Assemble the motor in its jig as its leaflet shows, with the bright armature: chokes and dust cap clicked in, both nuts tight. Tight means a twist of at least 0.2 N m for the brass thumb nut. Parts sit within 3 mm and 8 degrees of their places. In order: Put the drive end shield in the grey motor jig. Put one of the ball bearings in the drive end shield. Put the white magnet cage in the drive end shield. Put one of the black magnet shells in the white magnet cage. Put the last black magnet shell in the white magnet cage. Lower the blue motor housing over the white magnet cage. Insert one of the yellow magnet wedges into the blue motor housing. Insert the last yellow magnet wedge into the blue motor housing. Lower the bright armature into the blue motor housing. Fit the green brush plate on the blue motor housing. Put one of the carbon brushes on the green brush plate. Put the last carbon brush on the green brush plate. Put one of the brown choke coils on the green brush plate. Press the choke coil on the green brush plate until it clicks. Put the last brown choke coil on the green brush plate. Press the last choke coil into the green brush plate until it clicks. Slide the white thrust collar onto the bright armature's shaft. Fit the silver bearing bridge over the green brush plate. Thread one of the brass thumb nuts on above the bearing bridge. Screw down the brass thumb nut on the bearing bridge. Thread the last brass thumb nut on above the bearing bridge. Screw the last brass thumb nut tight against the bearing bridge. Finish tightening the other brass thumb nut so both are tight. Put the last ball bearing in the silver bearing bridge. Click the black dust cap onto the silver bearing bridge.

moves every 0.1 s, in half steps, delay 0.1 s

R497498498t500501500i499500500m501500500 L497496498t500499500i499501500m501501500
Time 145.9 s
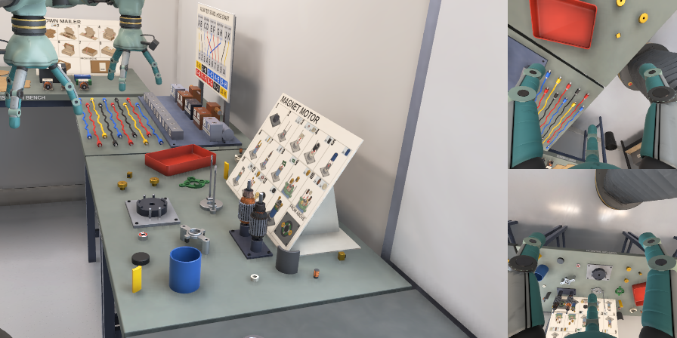C521 R397574502500600500507500600142t500418647i571541647m429541647e375525436 L418582624500600500493500400142t500582647i571459647m429459647e357527660

Rt500509500i492496500m508496500 Lt500491500i492505500m508505500
Rt500512500i490494500m510494500 Lt500488500i490506500m510506500
Rt500511500i491494500m509494500 Lt500489500i490505500m510505500
Rt500507499i491495499m509495499 Lt500492500i490505500m509505500
Rt500506500i491495500m509495500 Lt500494500i490505500m510505500
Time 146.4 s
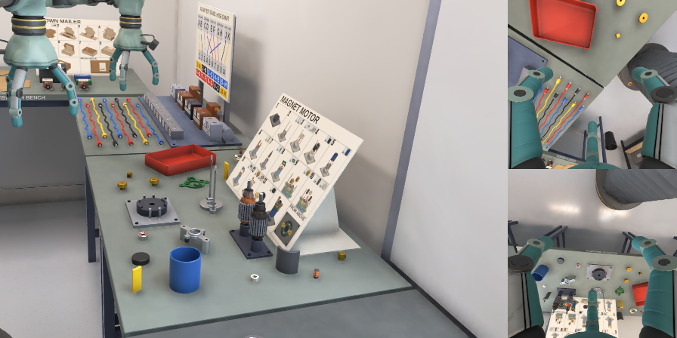C521 R397574502500600500507500600124t500430647i561535647m439535647e375525436 L418582624500600500493500400124t500570647i561465647m439465647e357527660

Rt500505500i491495500m509495500 Lt500495500i491506500m510506500
Rt500506500i490494500m510494500 Lt500495500i491506500m509506500
Rt500507500i490494500m510494500 Lt500493500i490506500m510506500
Rt500508500i490494500m510494500 Lt500492500i490506500m510506500
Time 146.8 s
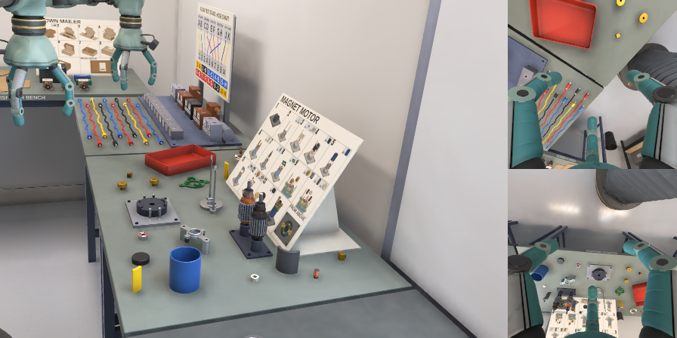C521 R397574502500600500507500600102t500437647i550529647m450529647e375525436 L418582624500600500493500400102t500563647i549472647m451472647e357527660

Rt500508500i490494500m510494500 Lt500491500i490506500m510506500
Rt500508500i490494500m510494500 Lt500492500i490506500m510506500
Rt500508500i490494500m510494500 Lt500492500i489506500m511506500
Rt500509500i489494500m511494500 Lt500491500i489506500m511506500
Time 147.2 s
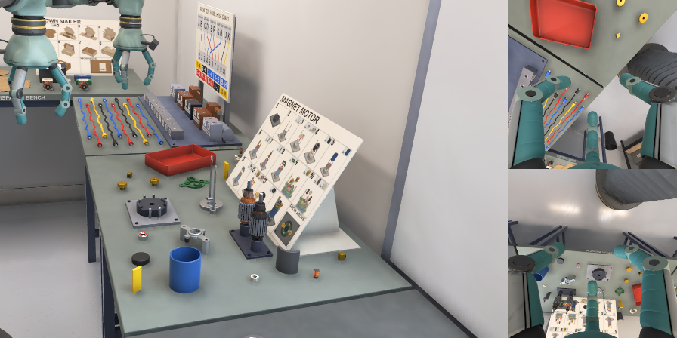C521 R397574502500600500507500600074t500449647i536521647m464521647e375525436 L418582624500600500493500400073t500551647i536480647m464480647e357527660

Rt500512500i489494500m511494500 Lt500489500i489506500m511506500
Rt500512500i489494500m511494500 Lt500488500i489506500m511506500
Rt500512500i489494500m511494500 Lt500487500i489507500m511506500
Rt500512500i495497500m505497500 Lt500487499i489506499m511506499
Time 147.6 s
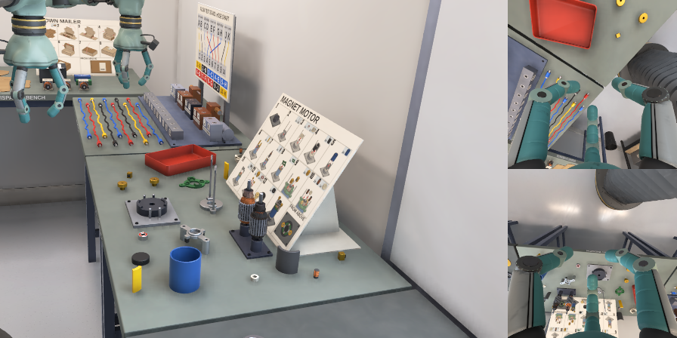C521 R397574502500600500507500600045t500463647i523514647m477514647e375525436 L418582624500600500493500400044t500537647i523487647m477487647e357527660

Rt500513500i496497500m504497500 Lt500487499i494503499m506503499
Ri498499499m502499499 Lt500487500i495502500m505503500
Rt500508497i487492494m513492494 Lt500489500
Rt500504500i499499500m501499500 Lt500497498i493505497m507505497
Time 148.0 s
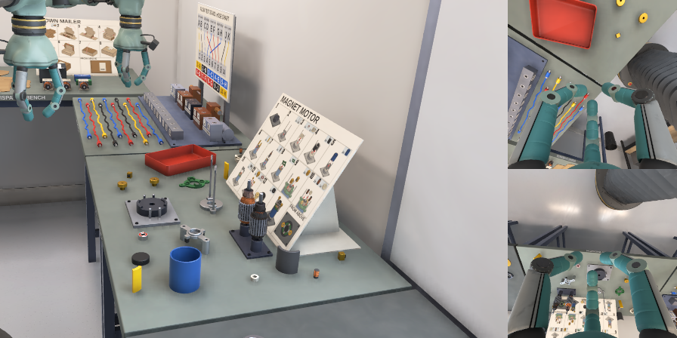C521 R397574502500600500507500600029t500476647i518511647m482511647e375525436 L418582624500600500493500400023t500523646i515491647m485491647e357527660

Rt500506498i493496497m507496497 Lt500489494i482511490m518510490
Rt500512495i488493493m512493493 Lt500497499i496503498m504502498
Rt500499501i504503502m496503502 Lt500492498i494504496m506504496
Lt500490496i488505492m512506492
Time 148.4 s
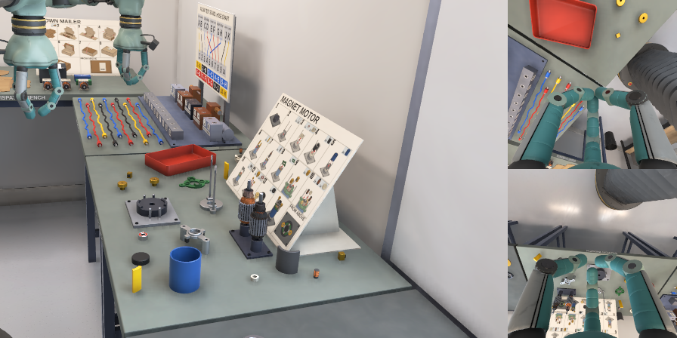C521 R397574502500600500507500600008t500485644i509505643m491505643e375525436 L418582624500600500493500400001t500512643i506498643m494498643e357527660

Lt500503503i507495504m493495504
Rt500498501
Li507495504
Ri501500500m499500500
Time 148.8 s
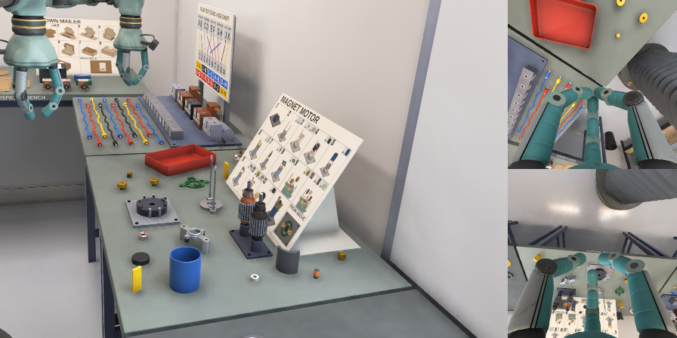C521 R397574502500600500507500600023t500480647i516510647m484510647e375525436 L418582624500600500493500400008t500513646i510495645m490495645e357527660

Li501499500m499499500
R497496498 L497496498
R495496497 L495494497
hold
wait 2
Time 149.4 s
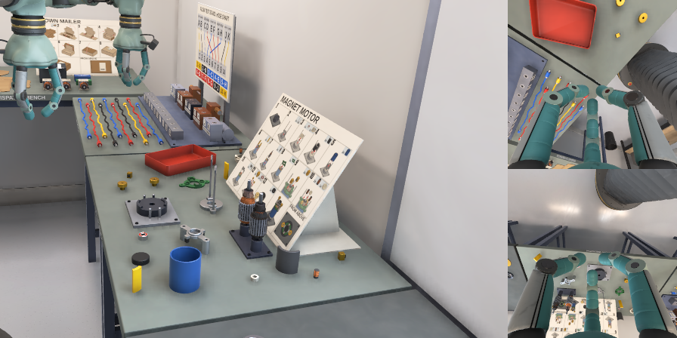C521 R397574502500600500507500600024t500480647i517510647m483510647e375525436 L418582623500600500493500400015t500515647i513493647m487492647e357526660

hold
B502501498
B508505489
B517510477
B527515464
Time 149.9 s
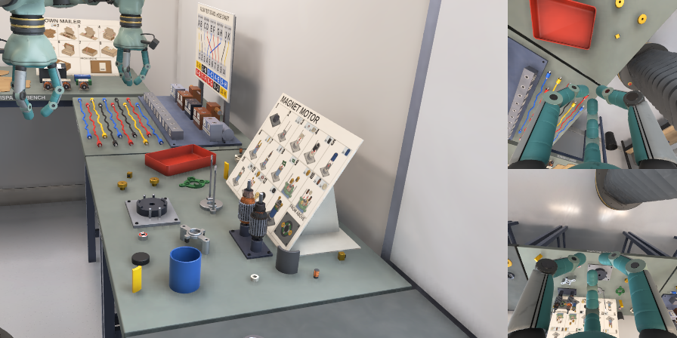C521 R397574501500600500508500600024t500480647i517510647m483510647e375525435 L419581622500600500492500400015t500515647i513493647m487492647e360526660

B536519454
B543522445
B547524440
B549526436
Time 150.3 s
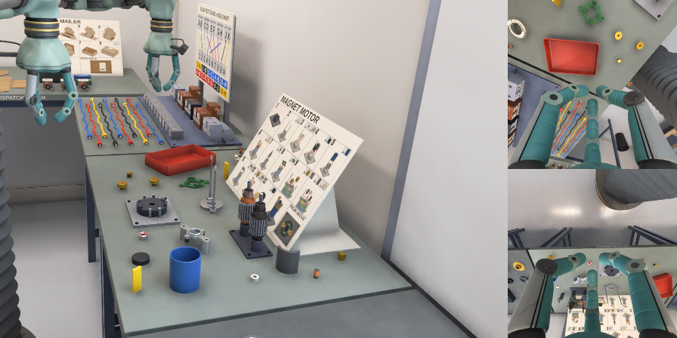C521 R407574494500600500521500598024t500480647i517510647m483510647e377525431 L446582611500600500479500402015t500515647i513493647m487492647e391527655

B550526436
B548524438
B543522444
B537519452
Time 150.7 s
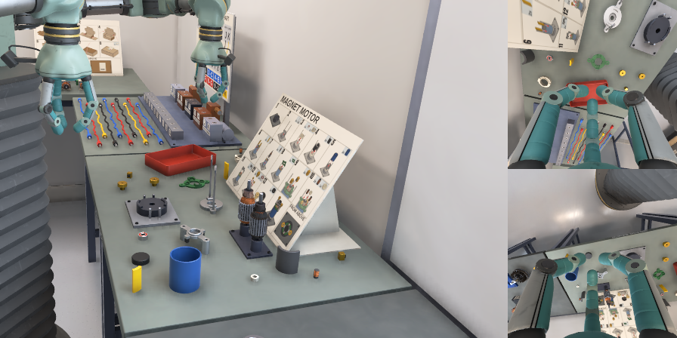C521 R420574481500600500539500592024t500480647i517510647m483510647e377525425 L479582589499600500461500408015t500515647i513493647m487492647e434526643

B529516462
B520511474
B509505487
hold
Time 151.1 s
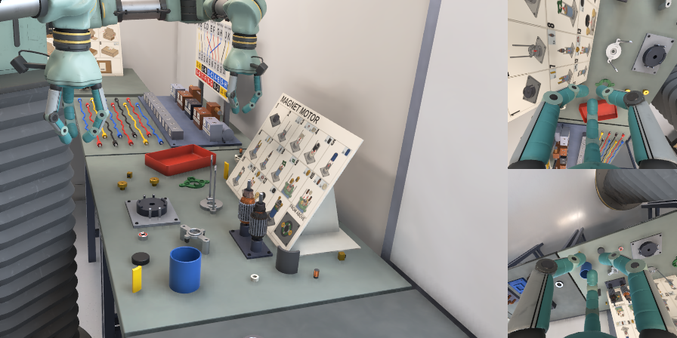C521 R427574471499600500550500587024t500480647i517510647m483510647e377525421 L498582571499600500451500413015t500515647i513493647m487492647e459526631

hold
hold
hold
hold
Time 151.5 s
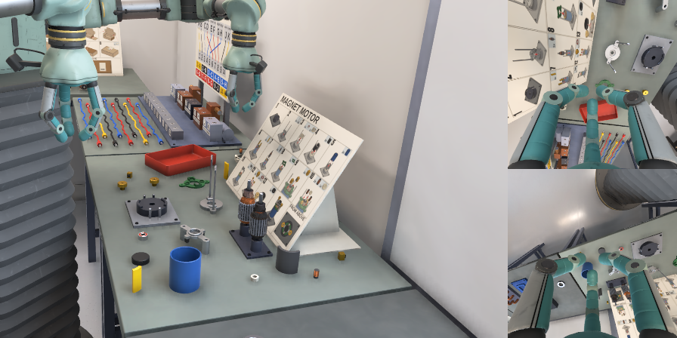C521 R425574471500600500550500587024t500480647i517510647m483510647e377525421 L497581571500600500450500413015t500515647i513493647m487492647e460526630

hold
hold
hold
hold
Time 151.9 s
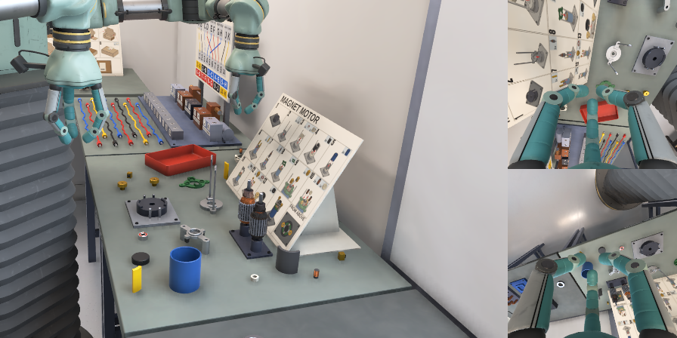C521 R426574471500600500550500587024t500480647i517510647m483510647e377525421 L499582571499600500450500413015t500515647i513493647m487492647e460526630

hold
hold
hold
L496498495500488500500
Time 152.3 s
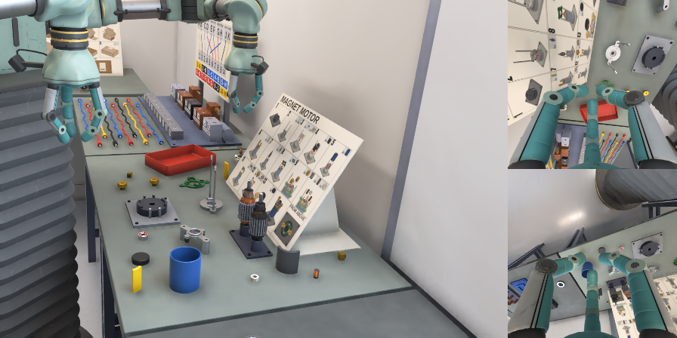C521 R426574471500600500550500587024t500480647i517510647m483510647e377525421 L498582571500600500450500413015t500515647i513493647m487492647e460526630

L491496491500474500500
L487496484500450500500
L486496475500426500500
L483496469500406500500
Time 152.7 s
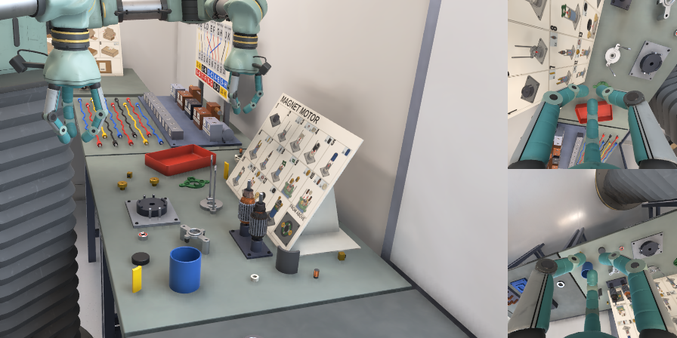C521 R426574471500600500550500587024t500480647i517510647m483510647e377525421 L498582570500600500461500408015t500515647i513493647m487492647e460527629

L481496465500396500500
L479498463500390500500
L481496465501388498500
L481496465500388500500
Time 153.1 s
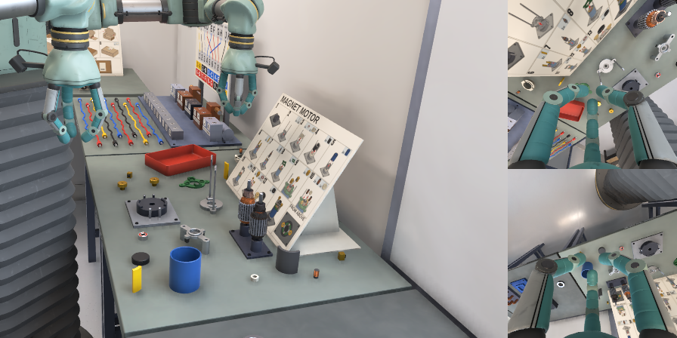C521 R426574471500600500550500587024t500480647i517510647m483510647e377525421 L495582564500600500515500401015t500515647i513493647m487492647e462529626

L479496463500388500500
L479498463500388500500
L479498463500388500500
L479498463500388500500
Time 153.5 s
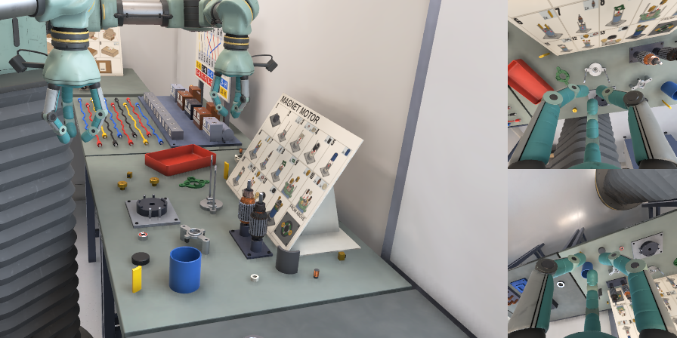C521 R426574471500600500550500587024t500480647i517510647m483510647e377525421 L493582559500600500570500429015t500515647i513493647m487492647e463532623

L480498462500388500500
L479500463500388500500
L479508463500388500500
L481532465500388500500
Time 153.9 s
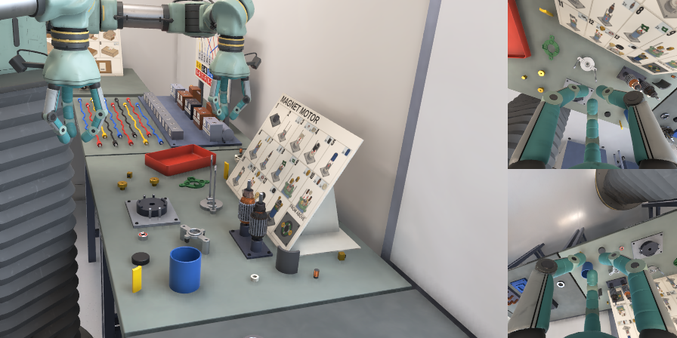C521 R426574471500600500550500587024t500480647i517510647m483510647e378525421 L490582553500600500599500484015t500515647i513493647m487492647e465535618

L481562465500390500500e505572465
L483590469500402500500e499590470
L484604474500418500500
L490592483500444500500
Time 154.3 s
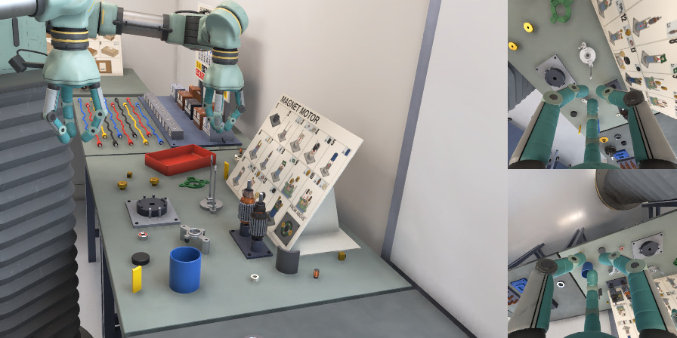C521 R426574471500600500550500587024t500480647i517510647m483510647e378525421 L487590547500600500590500543015t500515647i513493647m487492647e466545613

L492570490500466500500
L495538497
hold
hold
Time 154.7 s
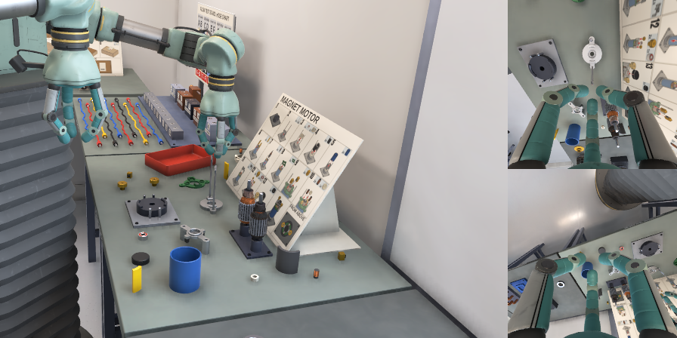C521 R426574471500600500550500587024t500480647i517510647m483510647e378525421 L486604545500600500576500565015t500515647i513493647m487492647e465555611

hold
L498498499
hold
L497504500
L497512500
L496526502
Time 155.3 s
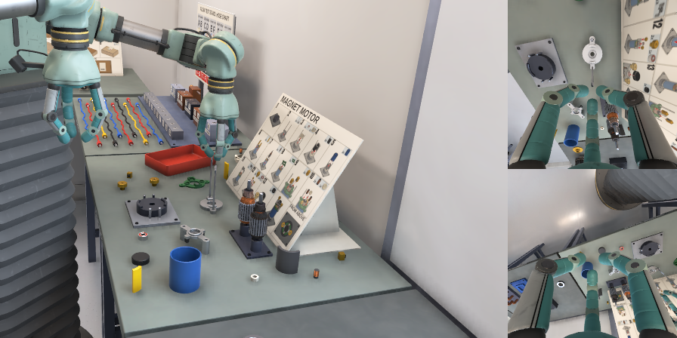C521 R426574471500600500550500587024t500480647i517510647m483510647e377525421 L486604545500600500576500565015t500515647i513493647m487492647e464555611

L497542500
L497558500
L497568500
L496572499e491534496
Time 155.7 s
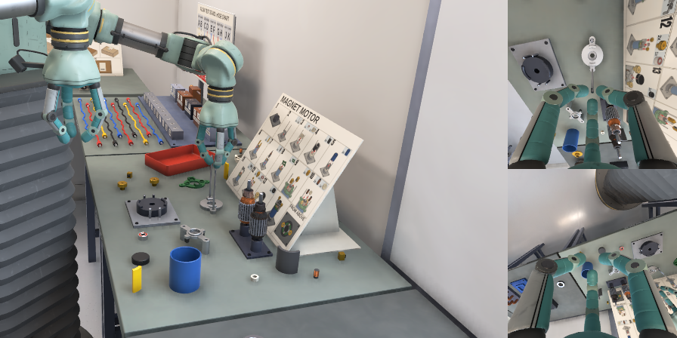C521 R426574471500600500550500587024t500480647i517510647m483510647e377525421 L486611545500600500576500565015t500515647i513493647m487492647e463559611

L496574499e491532496
L497570500
L497560500
L497548500
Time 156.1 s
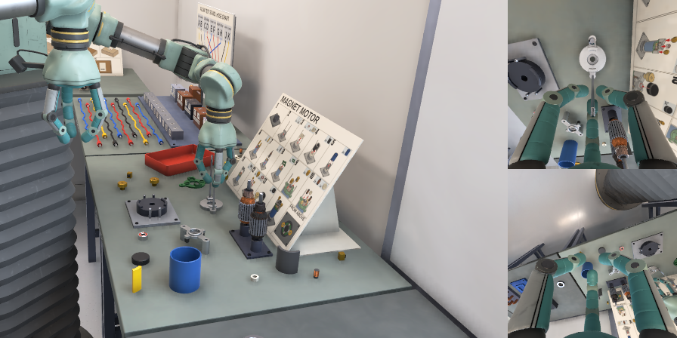C521 R426574471500600500550500587024t500480647i517510647m483510647e377525421 L486623545500600500576500565015t500515647i513493647m487492647e462565611

L497534500
L497520500
hold
hold
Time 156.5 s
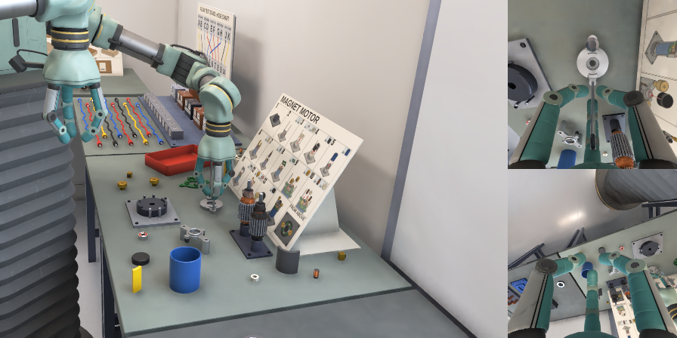C521 R426574471500600500550500587024t500480647i517510647m483510647e377525421 L486630545500600500576500565015t500515647i513493647m487492647e460568611

hold
Lt500495500i496502500m504502500
hold
Lt500495500i495502500m504502500
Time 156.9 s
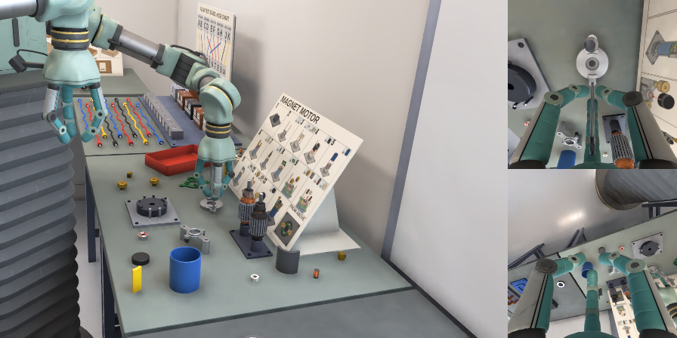C521 R426574471500600500550500587024t500480647i517510647m483510647e378525421 L486631545500600500576500565011t500513647i512493647m488493647e460568611

Lt500495500i495503500m505503500
Lt500495500i495503500
Lt500499500i497502500m505503500
Lt500497498i496502498m504502498
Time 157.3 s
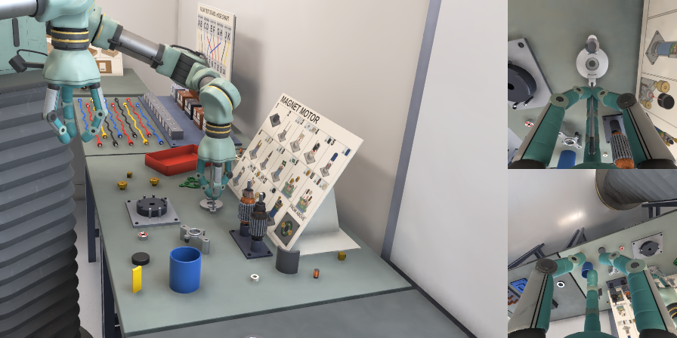C521 R426574471500600500550500587024t500480647i517510647m483510647e378525421 L486630545500600500576500565002t500509648i508495648m492495648e460568611

Lt500493496i492505495m508504495
Lt500492496i491506494m509505494
Lt500494497i493504495m507504495
L497496498506500502500
L498492496518500503500
L497488493528500505500e528462436
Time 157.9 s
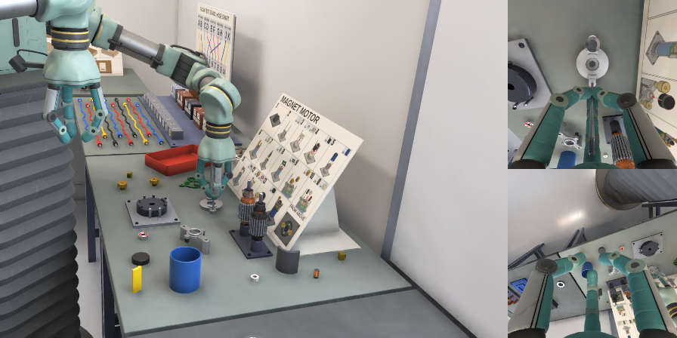C521 R426574471500600500550500587024t500480647i517510647m483510647e378525421 L486631545499600503576499565001t500508647i507496647m493496647e461568609

L497482493535500505500e534448421
L499478494539500508500e533440411
L501476496540500506500t500493497i492505495m507505496e528442407
L501472496533500506500t500493496i490506494m508505495
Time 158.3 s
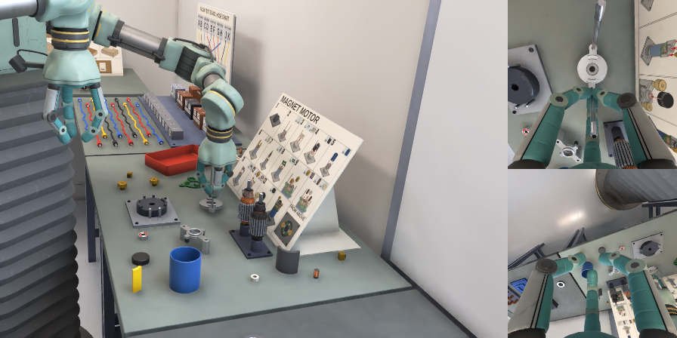C521 R426574471500600500550500587024t500480647i517510647m483510647e378525421 L486629545496598521576490564001t500508647i508496647m493496646e465562600

L500468497522500503500t500492496m509505495
L497472500
hold
L496490502i489506494
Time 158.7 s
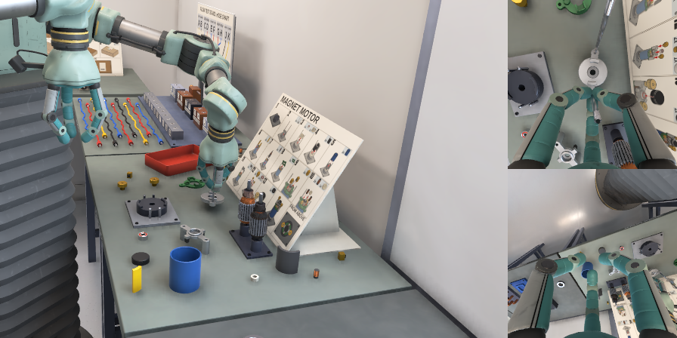C521 R426574471500600500550500587024t500480647i517510647m483510647e378525421 L486625544494594532576484562001t500508647i508496647m493496646e467555591

hold
hold
hold
L485482494500496500500
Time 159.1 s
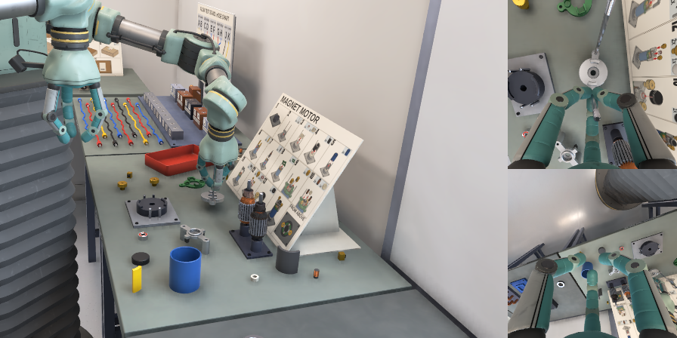C521 R426574471500600500550500587024t500480647i517510647m483510647e377525421 L486624545494594533576484562001t500508647i508496647m493496646e468554591

L469468485503492500500
L439458472504486498500
L412460458508480499500e503484461
L389472446508474499500t500491495m507505496e500496451
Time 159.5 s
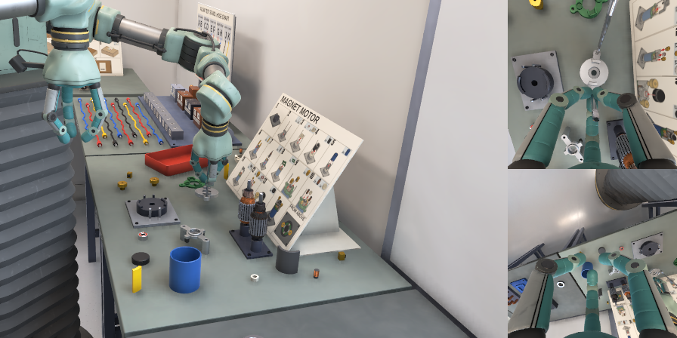C521 R426574471500600500550500587024t500480647i517510647m483510647e377525421 L480620542493594533573482566001t500508647i508496647m493496646e468553590

L379484442511470498500e496508436
L381496443511470498500e493516434
L390502447510474500500e491516433
L417514461507480500500
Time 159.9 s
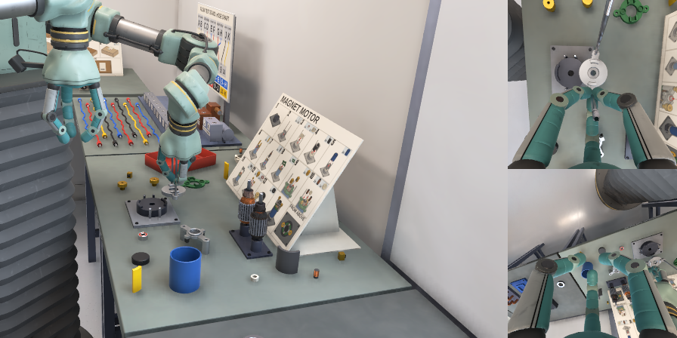C521 R426574471500600500550500587024t500480647i517510647m483510647e377525421 L460618532488592537560477576001t500508647i508496647m493496646e467554580

L444520475506486499500
L469518488
hold
hold
